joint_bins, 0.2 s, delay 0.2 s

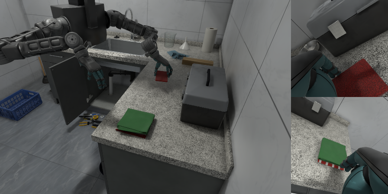R joints 50 79 -45 132 -121 74 -129, 472 -300 171, 1 0 -100, 100 1 1, 96, tips 15 -12 123, 21 106 124, 4 107 126, -13 107 122. L joints 67 33 -73 98 34 -95 88, 603 145 82, 1 -1 -100, -87 -50 -1, 79, tips 15 0 126, 21 -93 128, 4 -96 126, -12 -100 122. Torso joints 400. Base. Camera 1157 -790 632, -49 66 -57, 79 61 3

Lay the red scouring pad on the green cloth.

128 128 128 128 128 128 128 254 128 128 128 128 128 128 128 128 128 128 128 128 128 128 128 128 128 128 128 170 128 128 128 128 128 128 128 128 128 128 128 128 128 128 128 128
